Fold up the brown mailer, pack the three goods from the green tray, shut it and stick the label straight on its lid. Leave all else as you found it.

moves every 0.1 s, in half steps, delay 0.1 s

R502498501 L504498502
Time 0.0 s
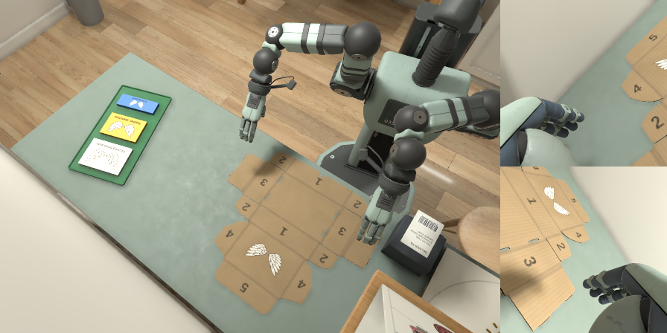C561 R500724409501600500458500409080t513490603i518589604m503590605r489590602e568659427 L568708327501600500542500591081t513510603i518411604m503411605r489410602e636670381

R502494501 L504496502
R504486502e499488497 L504488502e498490499
R504474502e499476497 L504474502e499476497
R504462502e499464497 L504462502e499464497
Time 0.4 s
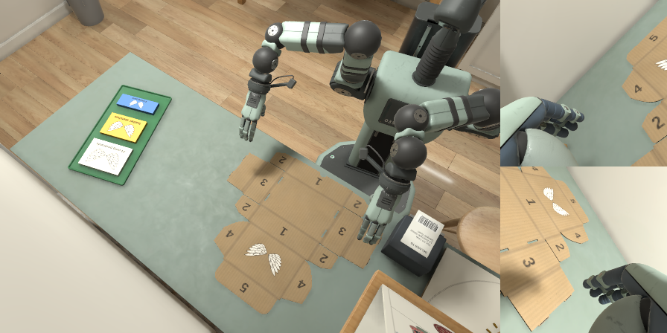C561 R500722409501600500458500409080t513490603i518589604m503590605r489590602e568658427 L568706327501600500542500591081t513510603i518411604m503411605r489410602e636669382

R504454502e500458500 L504454502e496462500
R502446501e501456503 L502446501e491462505
R502446501e501458503 L502448501e491462505
R502452501e500458500 L502452501e495460502
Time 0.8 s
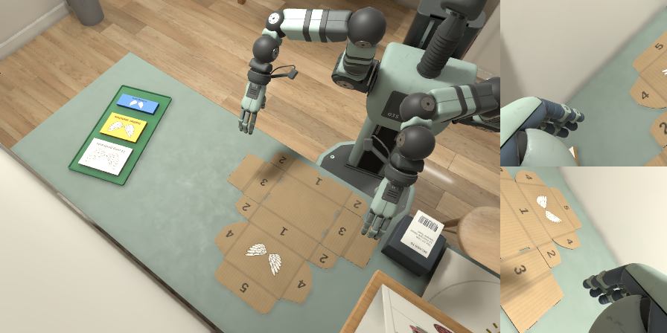C561 R500712409501600500458500409080t513490603i518589604m503590605r489590602e568649427 L568695327501600500542500591081t513510603i518411604m503411605r489410602e636661382

R504456502e499458497 L504456502e498460499
R504458500e499458497 L504458502e499460497
R504456500e499460497 L504458502e499460497
R504460502e497460496 L504460502e499460497
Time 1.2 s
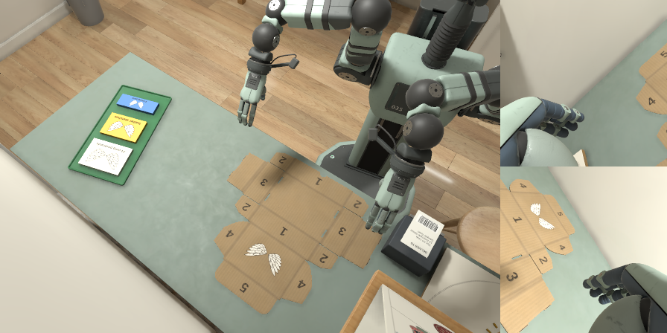C561 R500703409501600500458500409080t513490603i518589604m503590605r489590602e568639428 L568686327501600500542500591081t513510603i518411604m503411605r489410602e635651382

R501456503e496458498 L504456502e498460499
R502456501e498458499 L504456502e498460499
R504456502e498460499 L504458502e498460499
R504458502e499460497 L504458502e496462498
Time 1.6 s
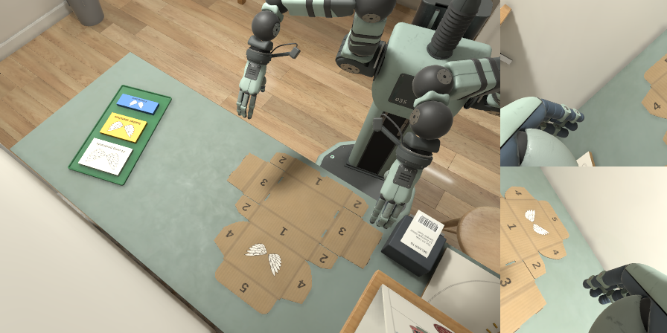C561 R500694409501600500458500409080t513490603i518589604m503590605r489590602e568630428 L568677327501600500542500591081t513510603i518411604m503411605r489410602e636642382

R504458502e497460496 L504458500e497462496
R504456500e499460497 L504458502e496460498
R502458501e498460499 L504458502e498460499
R502462501e497460496 L504462502e500460496
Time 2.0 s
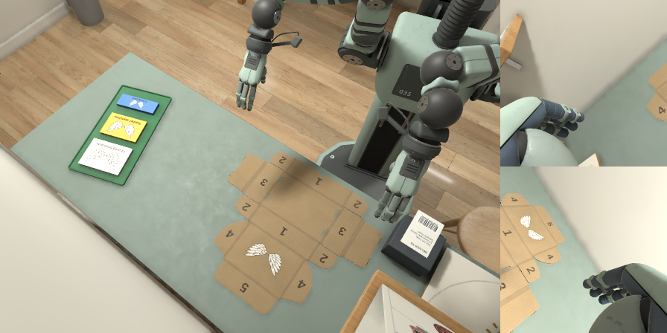C561 R500685409501600500458500409080t513490603i518589604m503590605r489590602e568621427 L568668327501600500542500591081t513510603i518411604m503411605r489410602e636633382

R504474502e495466493 L504474502e504464491
R504486502e496482494 L504488502e504482493
hold
hold
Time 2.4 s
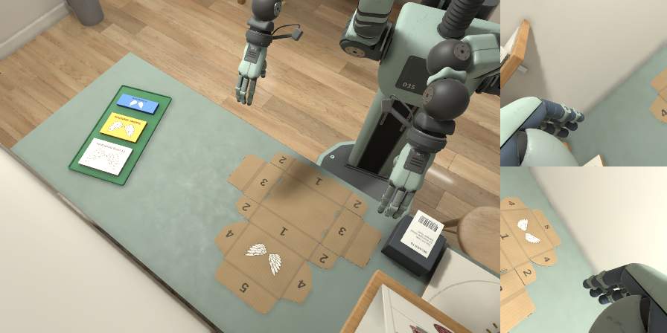C561 R500680409501600500458500409080t513490603i518589604m503590605r489590602e568614427 L568664327501600500542500591081t513510603i518411604m503411605r489410602e637626381

hold
hold
B501498500
B504490500
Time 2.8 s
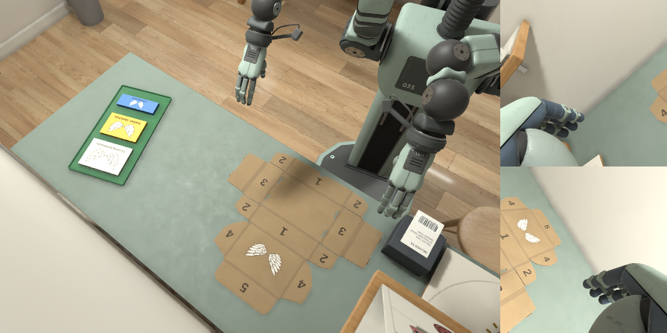C561 R500680409501600500458500409080t513490603i518589604m503590605r489590602e568614427 L568664327501600500542500591081t513510603i518411604m503411605r489410602e636626381

B509477501
B514464502
B517455502
B518451502
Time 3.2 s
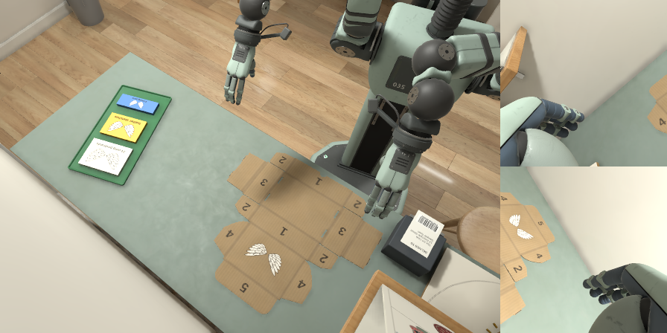C561 R490679409500600500458500409080t513490603i518589604m503590605r489590602e559615427 L559663327500600500541500591081t513510603i518411604m503411605r489410602e627626382

B518454502
B515462502
B510473501
B505487500
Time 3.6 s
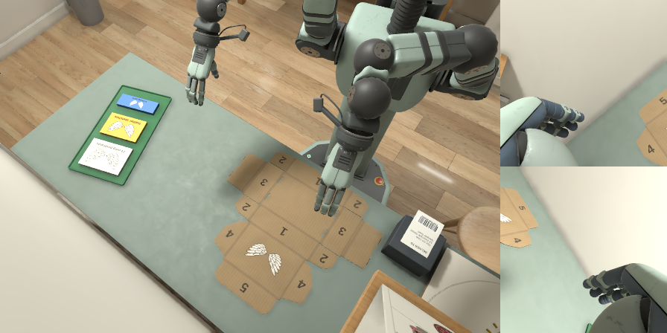C561 R467681410502600500458500409080t513490603i518589604m503590605r489590602e538614428 L536664328502600500541500591081t513510603i518411604m503411605r489410602e607626383

hold
hold
hold
hold
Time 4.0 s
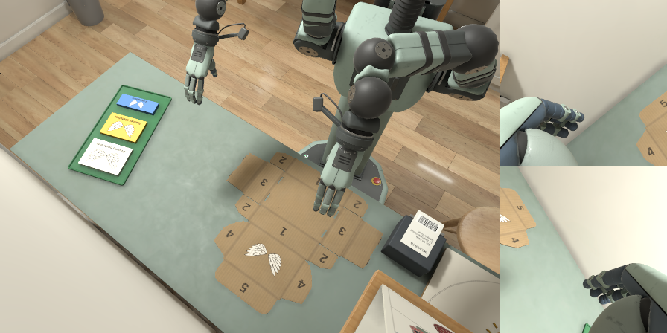C561 R468679410500600500458500409080t513490603i518589604m503590605r489590602e536614428 L537663328500600500541500591081t513510603i518411604m503411605r489410602e605625383

hold
hold
hold
hold
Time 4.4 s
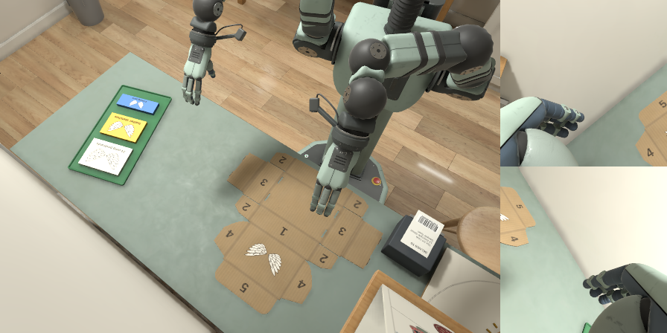C561 R466680410501600500458500409080t513490603i518589604m503590605r489590602e535614428 L535664328501600500541500591081t513510603i518411604m503411605r489410602e603626383

hold
hold
Lt509494502i500496498m500498500
Lt536473499i501487494m500491498r500496499
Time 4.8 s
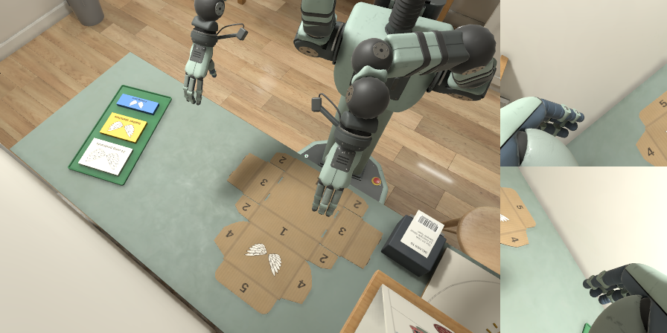C561 R467680410501600500458500409080t513490603i518589604m503590605r489590602e535614428 L536663328501600500541500591081t513510603i518411604m503410605r489410602e604626383

Lt550447486i503476485m500478494r499490496
Lt538428469i504474481m500471487r497477487
Lt502426460i504480483m500476487r496475483
Lt486451472i502489489m500486490
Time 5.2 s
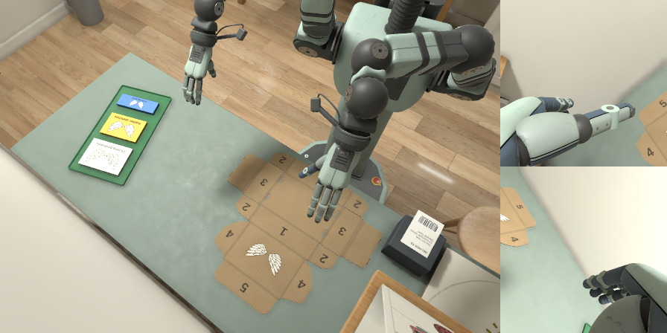C561 R467680410501600500458500409080t513490603i518589604m503590605r489590602e535614428 L536664328501600500541500591052t568450585i521388591m503385597r488393594e604626383

Lm500493494
Lt489493497i500498497m500495495r499496496
Lt494496498m501496496
Rm500497500 Lt496498499r500498498
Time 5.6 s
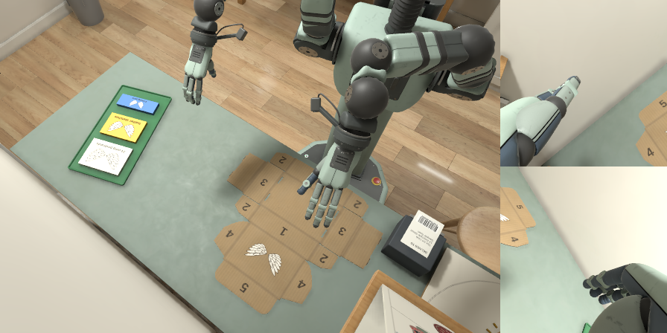C561 R467680410501600500458500409080t513490603i518589604m503590605r489590602e535614428 L536664328501600500541500591025t549415564i522380582m503374588r485380583e604626383

Ri498500500m500480498r500487501
Ri496500500m501457483r500463494 Lt499499500m500499499
Ri496500500m502453463r502447471
Ri497500500m501470463r502459456
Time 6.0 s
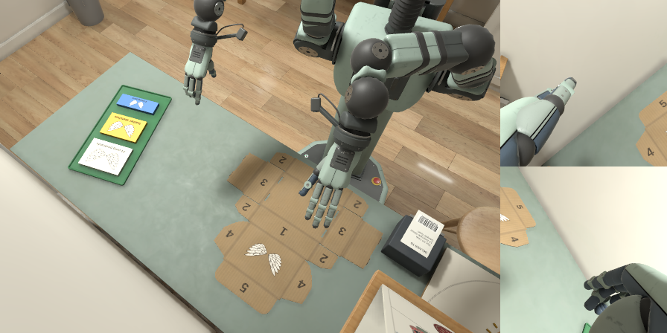C561 R467680410501600500458500409070t513490603i515589604m504557597r489564601e535614428 L536664328501600500541500591025t547413563i522380581m504372586r485379582e604626383

Rm501489477r502483463
Rr501497482
Rm500499495r500499494
R503500499t500501500i500499500r500499496 L505502503
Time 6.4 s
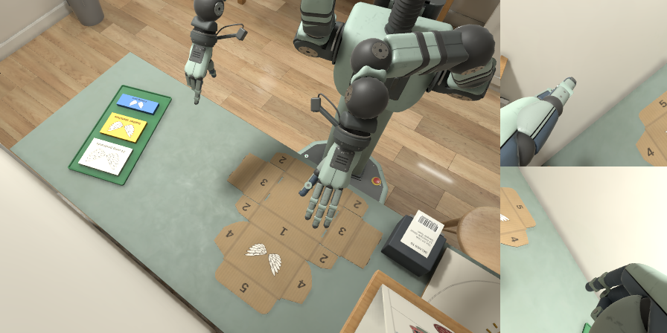C561 R467680410501600500458500409060t513489603i513589604m505537566r492534559e535614428 L536664328501600500541500591025t547413563i522380581m504371586r485379582e604626383

R509514473t500504501i500496501r500500497 L516526508500510500500
R516532441503502499500t500507501i500493501 L530554520498522504500
R523544418505504498500t500509498i500491497 L543572526497530505500e606498430
R526552403505504498500t500511493i500490492 L550584529497536505500
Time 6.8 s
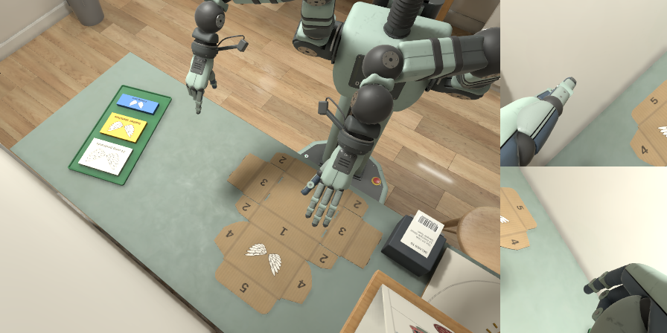C561 R468685402502600501457502410052t513495604i513583605m505536562r492534555e536616424 L539671331500600498551502586025t547413563i522380581m504371586r485379582e613624378

R525558396505504498500t500511488i500490488 L551592536497540505500
R522560397505504498500t500508490i500497494e515536452 L550596543497542505500
R524560398505504498500t500503494i500497494e509520473 L550598543497542505500
R525558396505504498500t500502498i500499499e495510488 L551598541497542505500
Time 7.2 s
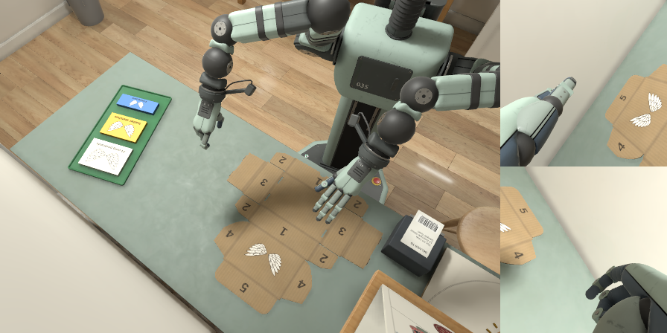C561 R472698379504600506455507411034t513508593i513572595m505536562r492534555e539624412 L550691338494600496573507568025t547413563i522380581m504371586r485379582e635628364

R526560393503504499500t500507500i500492498m500500499r500500499e478510489 L553598542497542505500
R524560393503504499500t500500499i500499498m501500500r500501500e468518484 L552598539497540505500
R525558392505504498500t500503500i500496499r500500499e469536467 L552600539496540507500
R523558391505504498500t500509497i501492496m500500498r500500498 L550600538496542507500
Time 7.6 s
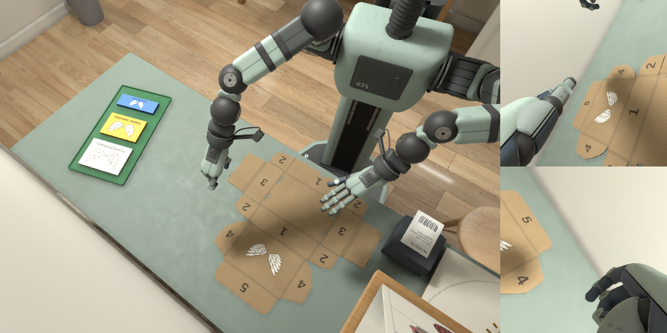C561 R477711356506599510453511413028t513511592i513567592m505536562r492534555e536627409 L561712346489599496590512542025t547413563i522380581m504371586r485379582e651641354

R520562396503504499500t500498499i500502500m500500501r500500501 L548598535497540505500
R508572408503504499500r500500501 L542598532497538505500
R490584426503504499500m500500501 L531600528496534504500e533586483
R468598448501502498500 L505606518496522503500e498582477
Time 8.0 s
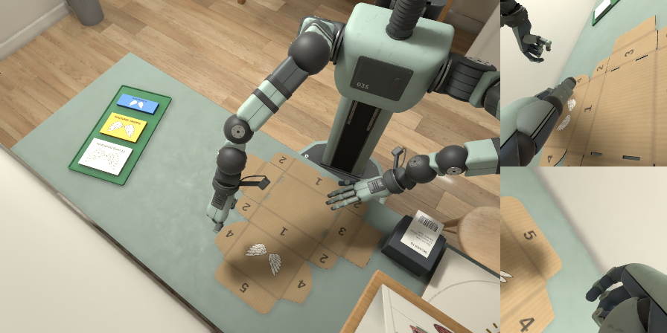C561 R479725334507599514450515415029t513510591i513568592m506536563r492534555e530640399 L570733353483599499598517514025t547413563i522380581m504371586r485379582e665658349

R454596471 L483598507497512501500e466568474
R463560489 L482560505e470540483
R487516500 L492516503
L503498504
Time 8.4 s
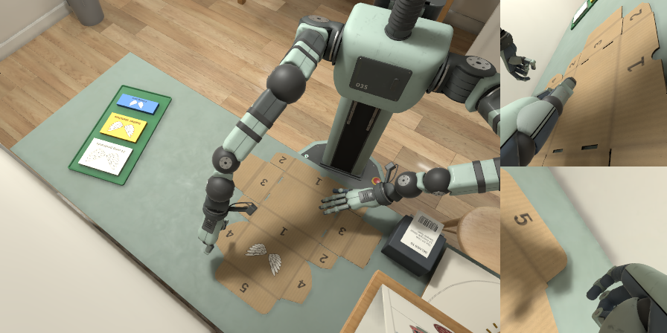C561 R471742328508599514450516415031t513509591i513569592m505536562r492534555e519657393 L568750354483599499598517506025t547413563i522380581m504371586r485379582e662672345

hold
hold
hold
R496502503 L496498500
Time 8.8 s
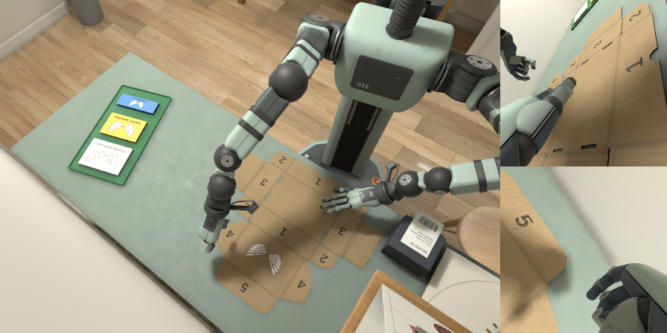C561 R472741328508599514450516415031t513509591i513569592m505536562r492534555e519657393 L569750354482598499598518506025t547413563i522380581m504371586r485379582e662672345

hold
hold
hold
hold
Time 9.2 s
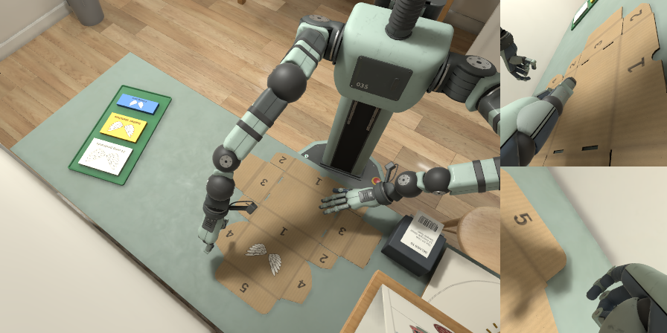C561 R472741328508599514450516415031t513509591i513569592m505536562r492534555e519657393 L568749354483598499598517506025t547413563i522380581m504371586r485379582e662672345

R501502503 L502502501
R500524504 L503516504
R499546506 L507534508
R499556506 L509542509
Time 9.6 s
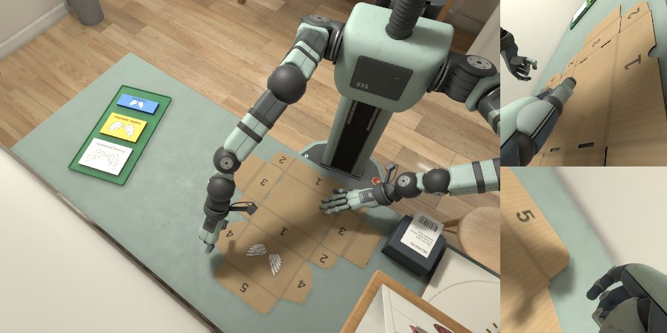C561 R472745329508599514450516415031t513509591i513569592m505536562r492534555e519658393 L569752354483598499598518506025t547413563i522380581m504371586r485379582e662673344

R501556507 L510542507
R504544506 L506540505
R504530504 L503542504
R508516506 L501542503
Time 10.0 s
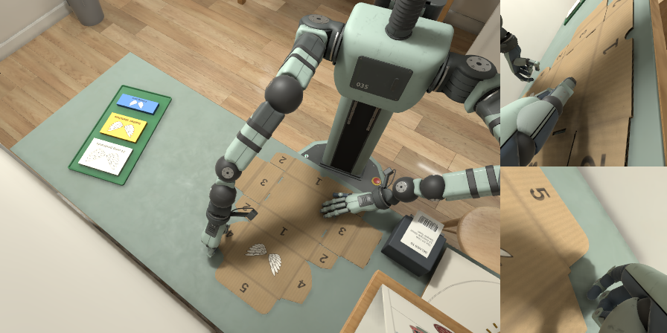C561 R472756329508599514450516415031t513509591i513569592m505536562r492534555e518665391 L570761355483598499598517506025t547413563i522380581m504371585r485379582e661679344

R513506511 L501542503
R515502514 L504536502m500502503r500501502
R514500512 Li501502503r500504505
Ri500498500 Lm500505507r500505507
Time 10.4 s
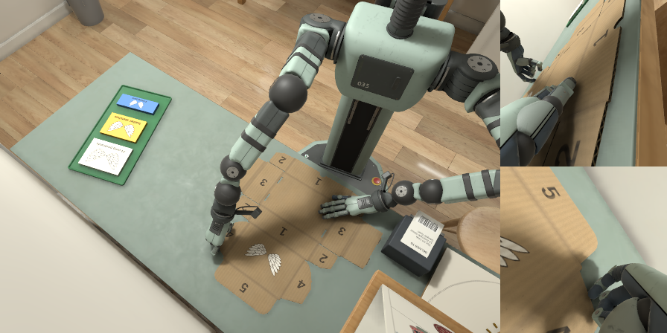C561 R474756331507599513450515415033t513509591i512573592m505536562r492534555e519665391 L570765355477597498597523506030t547413563i522375575m504365577r485373575e661684344

R506502505i500495499 Li501504506r500504506
Ri501494499 Li500506508m499507509r500506508
Ri501492499 Li500508510m499508510r499507509
Ri501491499 Li500510511m499509512r499508509
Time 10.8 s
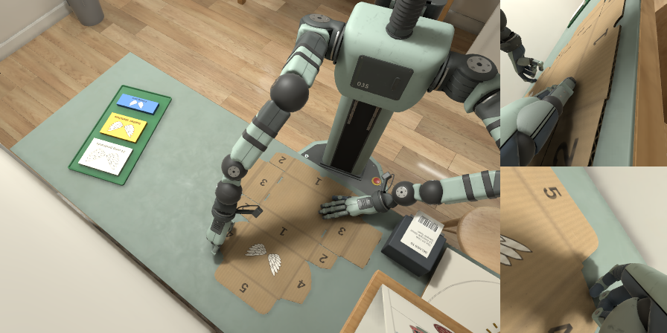C561 R475756332507599513449515415034t513509591i512575592m505536562r492534555e520664391 L569765355476597498597524506030t547413562i523375575m504365578r486374576e662685344

R505498503i501490499 Li500509511m499510512r499508509
R509492504 L504522504i500508509m499511513r499508509
R509486504i501489499 Li500508509m499512513r499508509
R509484504504498497500i502488498 Li500509510
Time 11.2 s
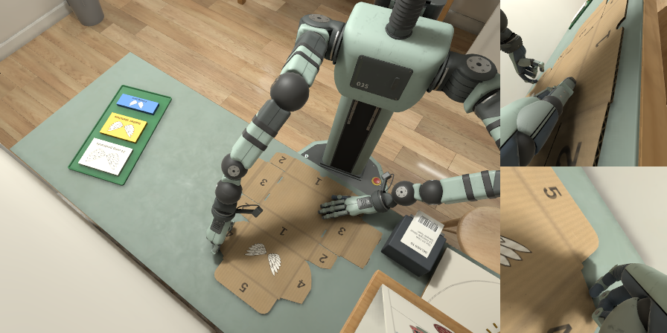C561 R475755332507599513449515415034t513509591i512575592m505536562r492534555e521663391 L569765355475597497597525506028t547413562i523377578m504367581r485376579e662685344

R511480505504498496500i502487498 Li500509510m499512513r499508509
R511474505504498496500i502486498 Li500510510r499509509
R513466509506498496500i502485497 Li499510510m498512513r499509510
R514464512507498495500i502484497 Li499510510m498513513r499509510
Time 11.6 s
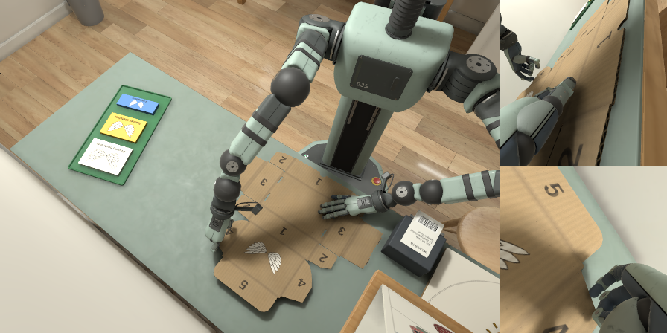C561 R475750332509598515449518416034t513509591i512574592m505536562r492534555e521660392 L569764355475597497597525506026t547413562i523379580m504369583r485377581e662685344

R518460513507496495500 Lm498514514
R520462514508496493500i502484496 Li500510510
R521462517510496494500i503484496 Lm499514514r500509508
R524464519510498494500i503483496 Lm499514514r500509508
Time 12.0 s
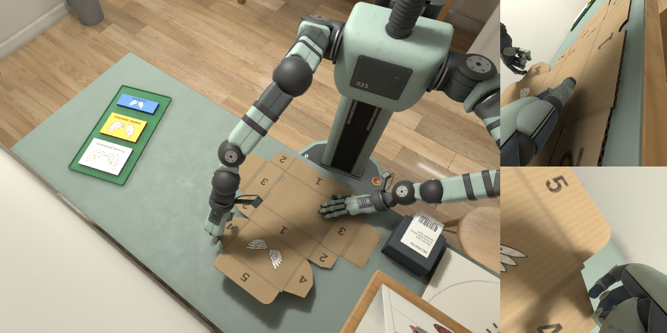C561 R476740334511598519449522417033t513509591i512572591m505536562r492534555e522654394 L568764355474597497596526506025t547413562i522380581m504370584r485378582e662685344

R525466521510498494500 Lm499514514
R525470521509496495500 Lr500507507
R522474518507496495500i501491499 Li500508508r500507507
R513480511i500500502 Lm498515513
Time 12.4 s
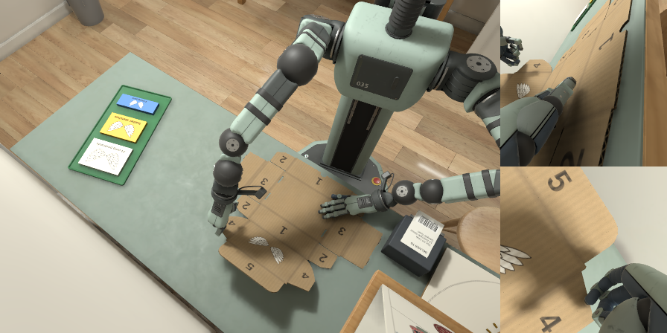C561 R481733338514596524451528417026t513509591i515558588m505536562r492534555e524647396 L569764355474597497596526506025t547413562i522380582m504370585r485379583e662685344

R486496493500492500500i498510503 Lr500507507
R465518476495488502500i498512503
R461534467495488502500
R469542469496490503500 Li500508508
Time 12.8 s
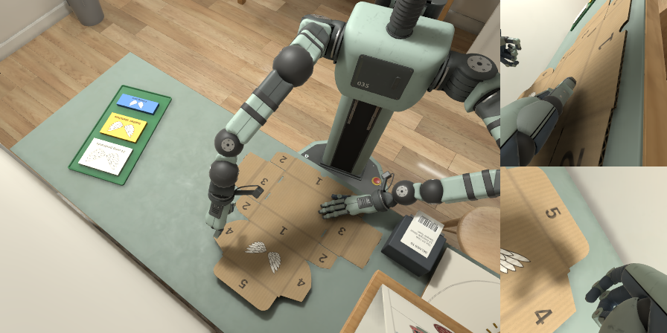C561 R477733336513596524456527414030t513509591i513567591m505536562r492534555e522649396 L569764355474597497596526506025t547413562i522380582m504370585r485379582e662685344

R474548471497494501500
R477546475498496499500i500501500
R483530485 Lr500506506
Lm499516514
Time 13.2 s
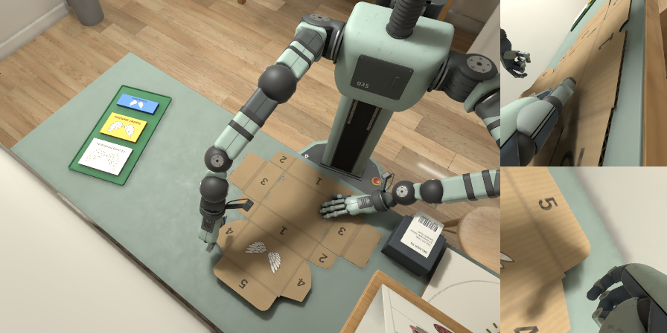C561 R471743330511597524460526412031t513509591i513569592m505536562r492534555e513661394 L568764355474597497596526506025t547413562i522380582m504370585r485379582e662685344

hold
hold
Li500507507
hold
R499512502 Lm499516515
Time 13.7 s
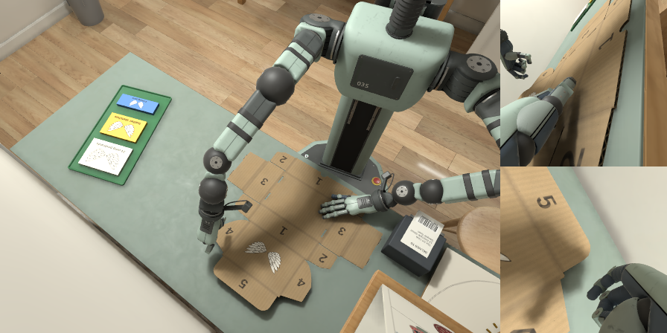C561 R471743330511597523460526412031t513509591i513570591m505536562r492534555e512663394 L568764355474597497596526506025t547413562i522380582m504371585r485379582e662685344

R499530502
R498546504 Lr500505506
R498550504 Lm498517515
R503542508
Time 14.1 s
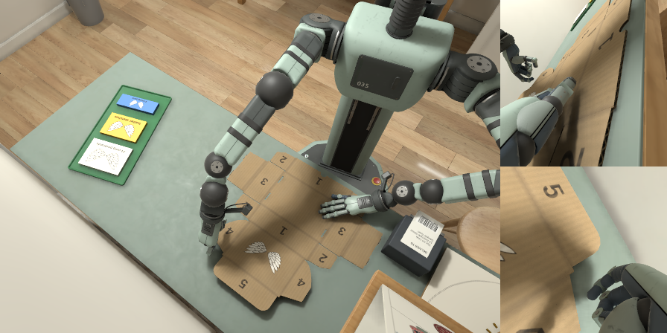C561 R471750331511597523460526412031t513509591i513570591m505536562r492534555e512666394 L569764355474597497596526506025t547413562i523380582m504370585r485378582e662685344

R509524513500498500500 Lr500505505
R514510516 Lm498518515
R518502518500496500500 Lr500504504
R516492517500496500500 Lr500505504
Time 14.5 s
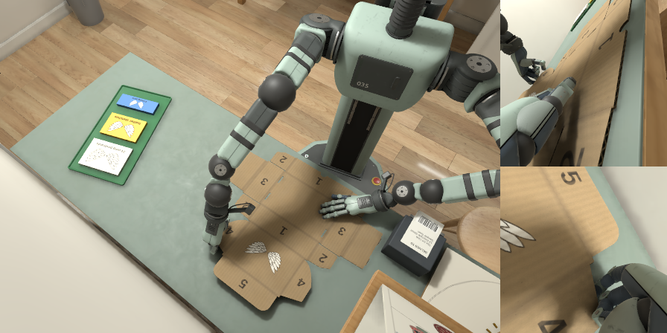C561 R473755333511597523461526412031t513509591i513570591m505536562r492534555e513667393 L569764355474597497596526506025t547413562i523380582m504371585r485378582e662685344

R509476513e519478498 Lm498518516r500505505
R505462512500498500500e517472502
R507450512500496500500 Lr500506506
R509440518499494497500i500498500 Li499507507r500505505
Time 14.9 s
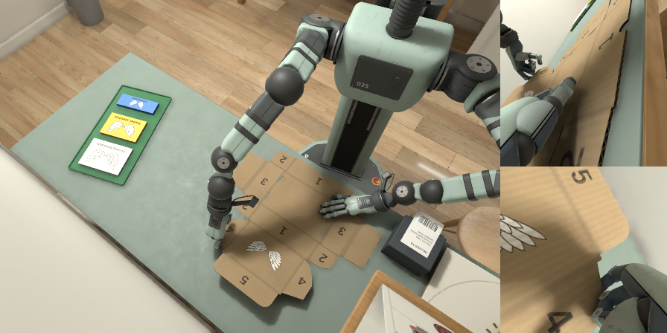C561 R475748336510597523462525411032t513509591i513571592m505536562r492534555e518661393 L569764355474597497596526506025t547413562i523380582m504370585r485379582e662685344

R512430526497490496500 Lm498519517
R517428533497488496500i500497499m500501501
R519430538497488496500 Li500506506
R524434546496486496500i500497499 Lm499519516r501505506
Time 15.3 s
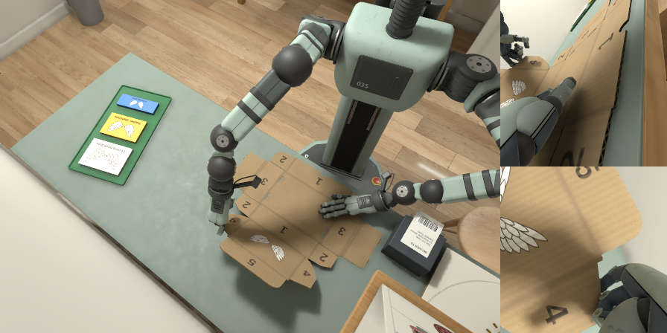C561 R479734342510597522470524408032t513509591i512571592m505537562r492534555e521648396 L569764355474597497596526506025t547413562i522380582m503370585r485379582e662685344

R530436553496484496500
R537442561496482494500i500497499 Lr500505505
R540450569497480492500 Lm498520517
R544462573498480490500
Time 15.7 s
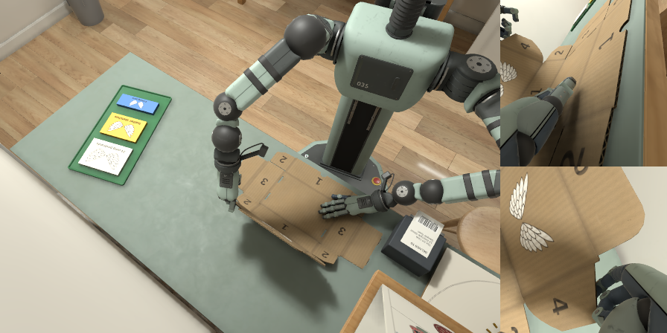C561 R487721353511597520482522404032t513509591i513570591m505537563r492534555e527635404 L569764355474597497596526506025t547413562i523380582m504371585r485379582e662685344

R547472577498480490500
R550484580500480491500
R549498582500482491500e525476521
R550512580502482492500i500498500
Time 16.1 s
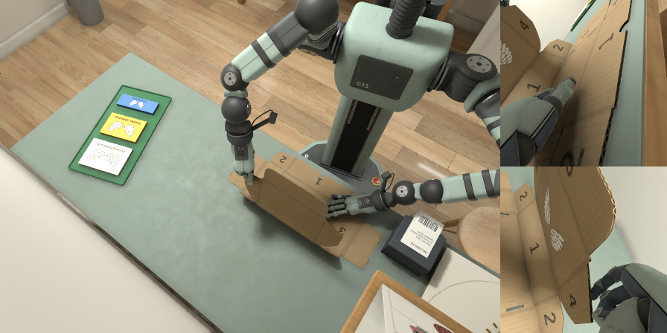C561 R498715370515597520498520402032t513509591i513569591m505537563r492534555e533625412 L569764355474597497596526506025t547413562i522380582m504371585r485379582e662685344

R549524578502482492500 Lm499521517
R545532571502482492500
R539538562504482491500 Li500505506
R529542550507482490500i500499500
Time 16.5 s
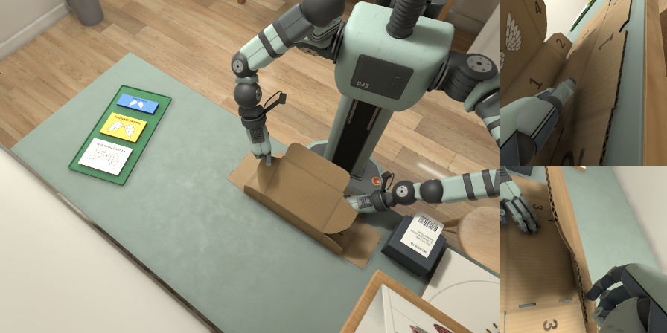C561 R509720385517596522512520403031t513509591i513568591m505537563r492534555e536622414 L568764355474597497596526506025t547413562i522380582m504371585r485379582e662685344

R523544543508480488500 Lr501504505
R519542534509482487500i500500501 Li500506506
R514540527510484489500i500501500 Li499507507
R512538521508486493500i500501500 Lr500504504
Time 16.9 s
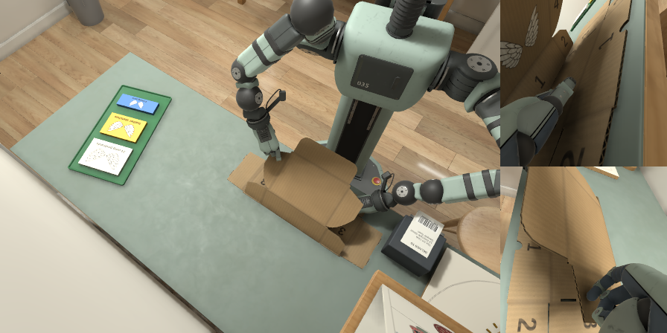C561 R515729394522593530527524407031t513509591i513568591m505537563r492534555e531626412 L569764355474597497596526506025t547413562i523380582m504371585r485378582e662685344

R511536519505488494500 Li500505505m498521517
R507528512504494496500 Li500504504
R502514505
Ri500501501 Li500505505m499522518
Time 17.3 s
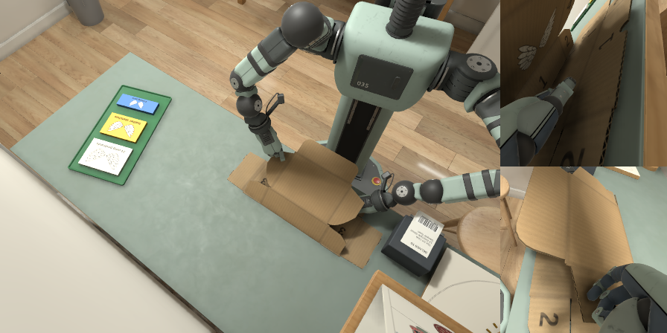C561 R517736398523591535534526410031t513509591i513569591m505537563r492534555e526630408 L568764355474597497596526506025t547413562i522380582m504371585r485379582e662685344

hold
Li500505505
R492488494i499502500
R482466482
R472452471
